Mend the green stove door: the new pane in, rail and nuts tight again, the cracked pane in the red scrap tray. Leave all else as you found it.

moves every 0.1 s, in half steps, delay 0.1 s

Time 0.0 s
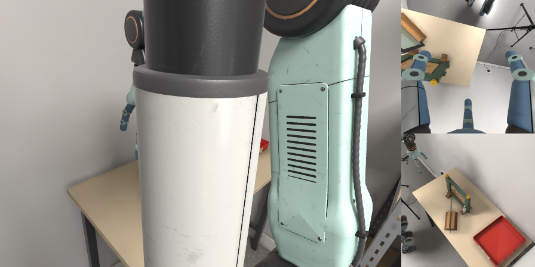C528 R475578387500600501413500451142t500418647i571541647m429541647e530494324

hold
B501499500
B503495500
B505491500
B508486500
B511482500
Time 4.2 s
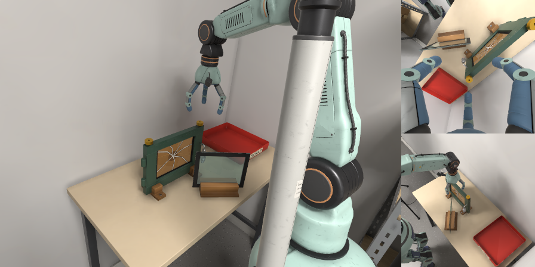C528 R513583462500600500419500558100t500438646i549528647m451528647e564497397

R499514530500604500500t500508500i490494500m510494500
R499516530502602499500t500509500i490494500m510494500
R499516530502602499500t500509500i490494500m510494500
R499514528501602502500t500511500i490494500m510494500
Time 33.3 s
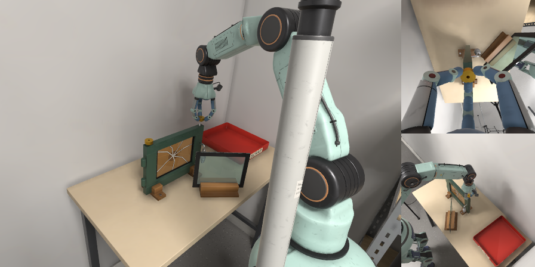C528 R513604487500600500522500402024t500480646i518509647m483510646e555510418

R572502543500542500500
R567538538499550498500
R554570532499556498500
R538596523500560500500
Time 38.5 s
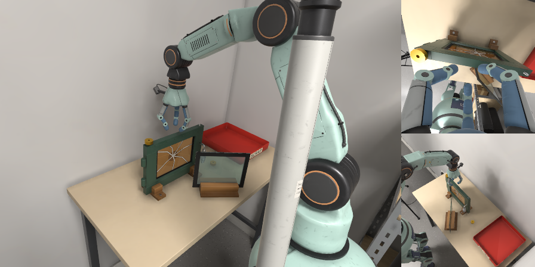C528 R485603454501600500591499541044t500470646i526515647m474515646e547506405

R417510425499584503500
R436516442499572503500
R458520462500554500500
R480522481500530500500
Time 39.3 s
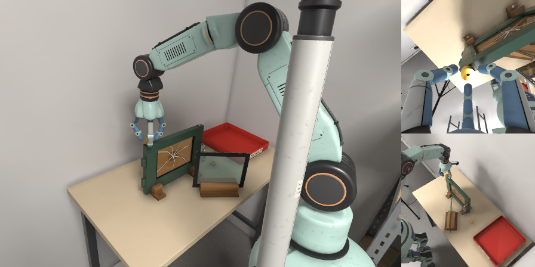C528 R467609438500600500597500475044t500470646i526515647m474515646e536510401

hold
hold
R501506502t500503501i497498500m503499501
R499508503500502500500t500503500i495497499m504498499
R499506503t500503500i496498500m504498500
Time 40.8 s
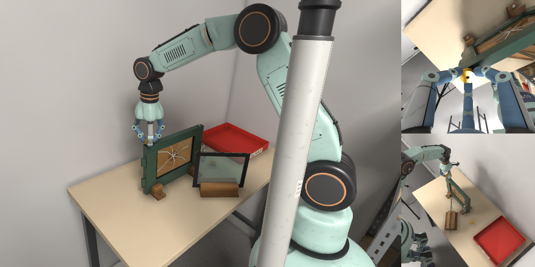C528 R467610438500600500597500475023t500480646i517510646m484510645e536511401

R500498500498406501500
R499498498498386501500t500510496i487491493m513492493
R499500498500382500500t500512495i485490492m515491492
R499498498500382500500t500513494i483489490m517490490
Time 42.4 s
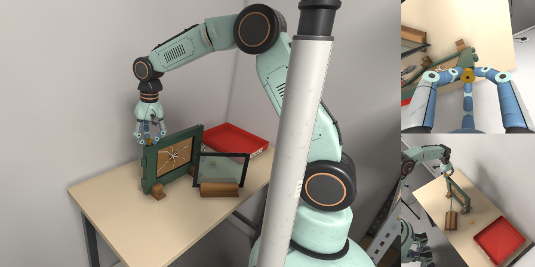C528 R467610438500600500400500500023t500480646i517511645m483510645e536511401

R500498500500382500500i484488491
R500498500500380500500
R500498500500382500500
R500498500501384502500
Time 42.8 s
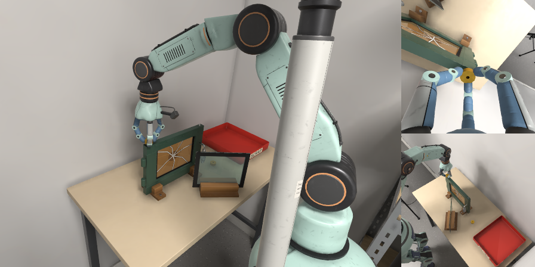C528 R467610438500600500438500422023t500480646i517510646m484510645e536511401

R500498500501382502500t500510495i488491493m513492493
R500498500500382500500t500504499i496497498m504497498
R500498500500398500500t500499500i501501500m499500500
R500500500500480500500t500497500i502502500m497502500
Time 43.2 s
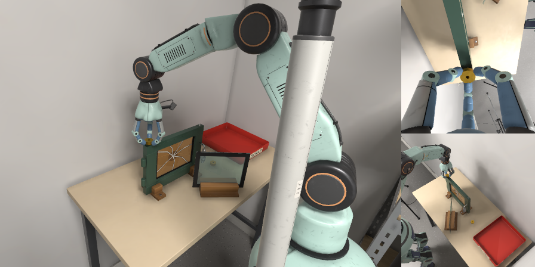C528 R467610438500600500520500402024t500479646i518511646m483510646e536511401

R500500500500570500500t500495500i504502500m496503500
R500500500500612500500t500494500i505503500m494503500
R501500502500618500500
R500500500500616500500m497502501
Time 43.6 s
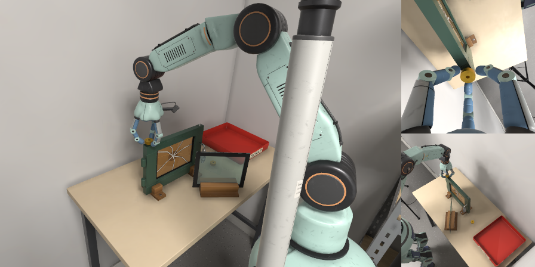C528 R467610438500600500471500404035t500474646i522513646m478513646e536511401

R500500500500618500500
R500500500499618498500
R500500500499618498500
R500500500500618500500
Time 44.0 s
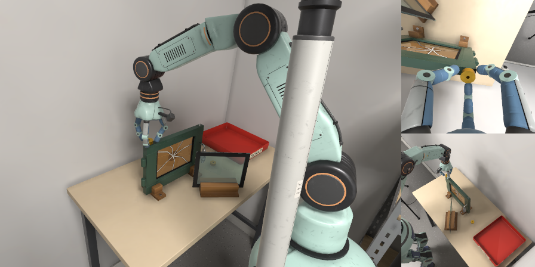C528 R467610438500600500407500463039t500472646i524514646m476514647e536511401

R500500500500618500500
R500500500500618500500i501500501
R500500500500618500500m500499500
R500500500500618500500t500503499i495497498m506496498
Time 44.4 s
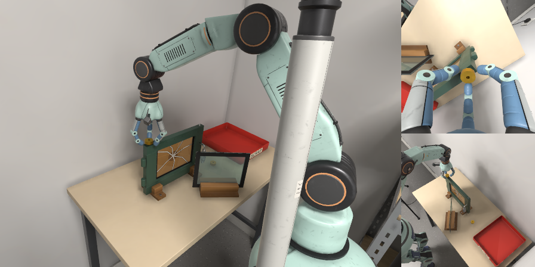C528 R467610438500600500413500549040t500472646i524514647m476514647e536511401

R500500500500618500500t500502501i498498500m502498500
R500500500500618500500t500505499i493495498m507496498
R500500500499618498500t500500501i500500501m499501501
R500500500499618498500i501501501
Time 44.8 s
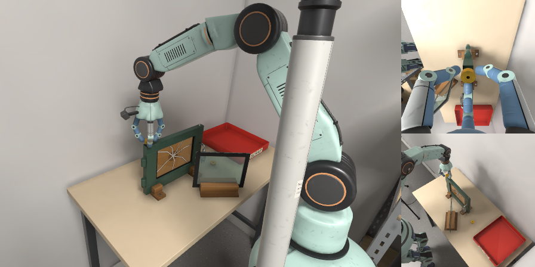C528 R467610438500600500484500599030t500476646i520511646m481511646e536511401

R500500500502618499500
R500500500502620499500
R500500500500618500500
R500500500500616500500
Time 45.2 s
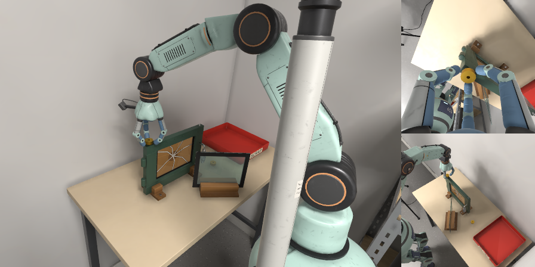C528 R467610438500600500567500574034t500474647i522513647m478513647e536511401

R500500500500618500500t500505500i495497500m504497500
R500500500502618499500
R500500500502602499500t500505500i495497500m504497500
R500500500500520500500t500503500m501500500
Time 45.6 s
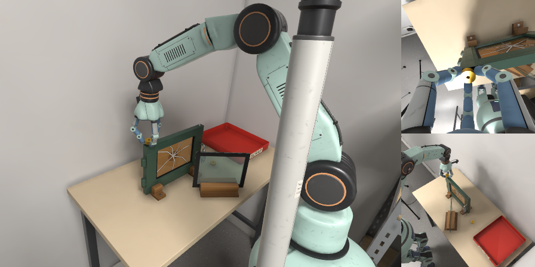C528 R467610438500600500600500496027t500478647i518511647m481511647e536511401

R500500500500430500500t500506497i492496496m508496496
R500500500500388500500t500512494i484491491m515492492
R500500500498382501500t500516492i480487487m521489488
R500498500498382501500t500514493i481487488
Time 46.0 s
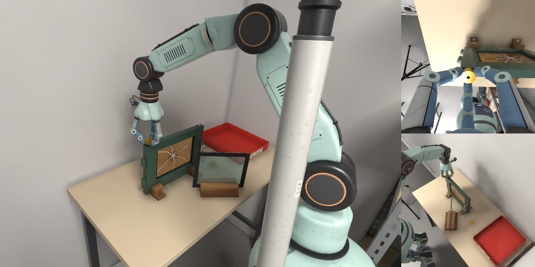C528 R467610438500600500590500544023t500481646i516511646m482510646e536511401

R500498500500384500500
R500498500500384500500m520491489
R500498500500382500500
R500498500498382501500i482487489
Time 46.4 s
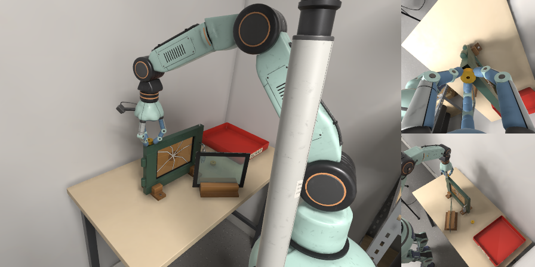C528 R467610438500600500523500597023t500481646i516510646m482509646e536511401

R500498500498380501500
R500498500500382500500
R499498498501382502500
R499498498498382501500
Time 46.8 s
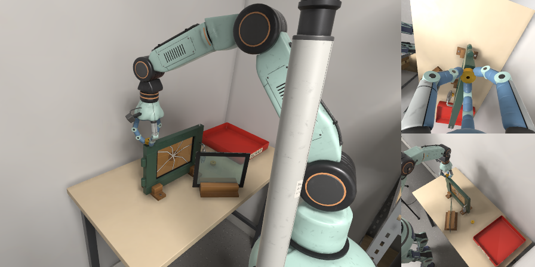C528 R467610438500600500438500579023t500481646i516510646m482509646e536511401

R500498500498380501500m520492489
R500498500500380500500
R499498498500382500500
R499498498500382500500
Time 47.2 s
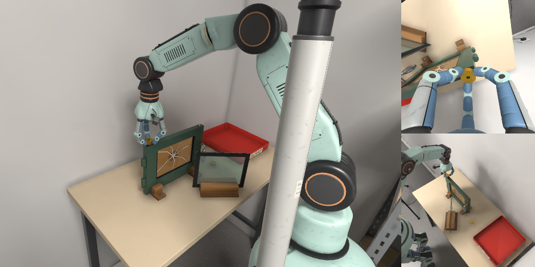C528 R467610438500600500400500500023t500481646i516510646m483509646e536511401

R500498500500382500500
R502498499500384500500
R502498499500384500500
R500498500498382501500
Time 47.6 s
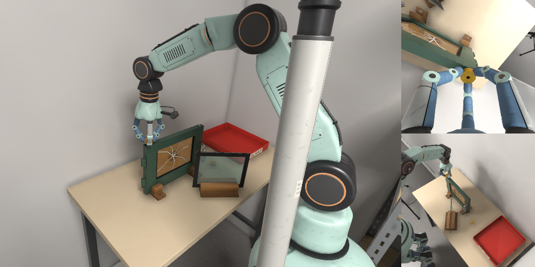C528 R467610438500600500437500422023t500481646i517510646m483509646e536511401

R500498500498382501500
R502498499500380500500
R502498499501382502500t500511495i486490492m515494493
R500498500501382502500t500504499i495497498m505498498
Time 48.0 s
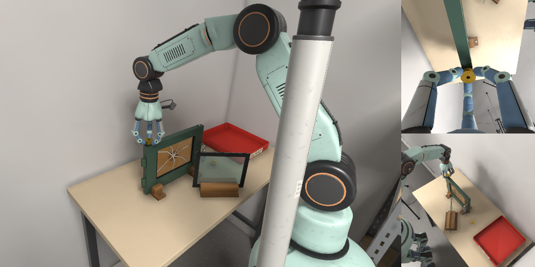C528 R467610438500600500522500403023t500481646i517510646m483510646e536511401

R500498500500392500500t500499500i501501500m499500500
R500498500500432500500t500497500i503501500m498501500
R500500500500476500500t500495500i504502500m496503500
Rt500493500i507503500m495504500
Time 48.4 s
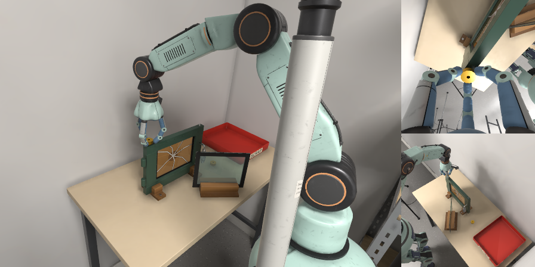C528 R467610438500600500576500435028t500478646i519512647m480510646e536511401

Rt500495500i505502500
hold
R500500500500508500500
R500500500500550500500
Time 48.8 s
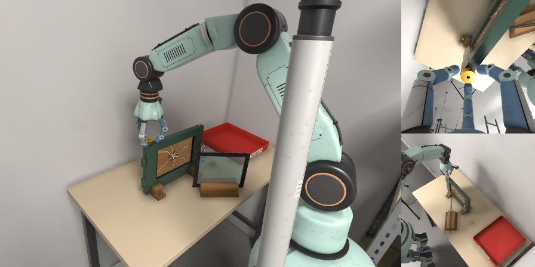C528 R467610438500600500575500434039t500473646i524514647m476514646e536511401

R500500500500594500500
R500500500500614500500
R500500500500618500500
R500500500500618500500
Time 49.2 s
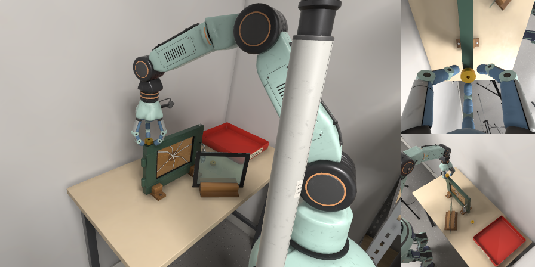C528 R467610438500600500515500401040t500473646i524514647m476514646e536511401

R500500500500616500500
R500500500499618498500
R500500500499618498500
R500500500500618500500
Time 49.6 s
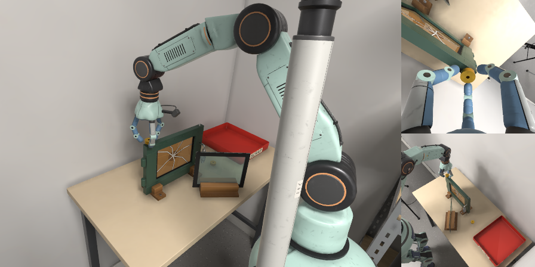C528 R467610438500600500433500426040t500473646i524514647m476514646e536511401

R500500500500618500500
R500500500500618500500
R500500500500616500500i499500500
R500500500499618498500t500503500i495497499m504498499
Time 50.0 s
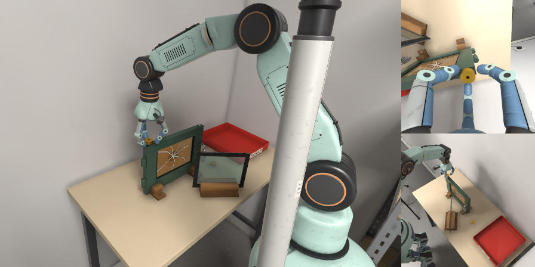C528 R467610438500600500400500507040t500473646i524514647m476514646e536511401

R500500500499616498500t500502500i498499500m502499500
R500500500502618499500t500503499i495497498m505497498
R500500500502618499500t500499500i501500500m499501500
R500500500500618500500t500503499i495497498m504498499
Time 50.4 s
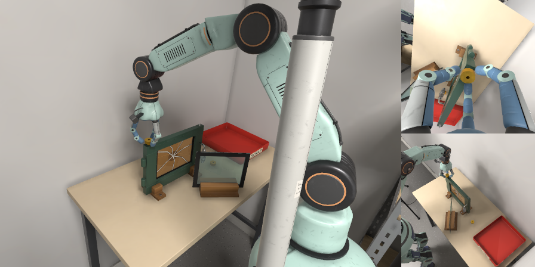C528 R467610438500600500443500582032t500475646i520512646m479512645e536511401

R500500500500618500500t500507498i491495497m508495497
R500500500500618500500t500510497i488493495m512493495
R500500500500618500500t500497502i504503502m497502502
R502500499500618500500t500494502i506504502m495502502
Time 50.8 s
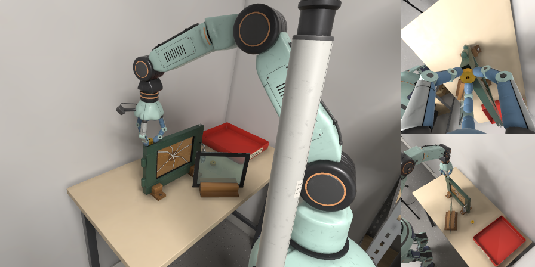C528 R467610438500600500528500596025t500479645i517509645m482511645e536511401

R502500499500618500500t500494502i507505502m494502502
R500500500502618499500t500497501i503502501m497501501
R500500500502618499500t500505500i497498500m503498500
R499500498500618500500
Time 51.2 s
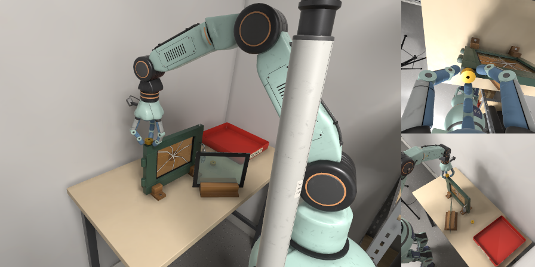C528 R467610438500600500593500538037t500474647i523513647m477513647e536511401

R500500500500602500500t500506500i495497500m505497500
R500500500500518500500t500505500i496498500m504497500
R500500500500430500500t500500499i500501500m504497500
R500500500500390500500t500503498i496498498m503498498
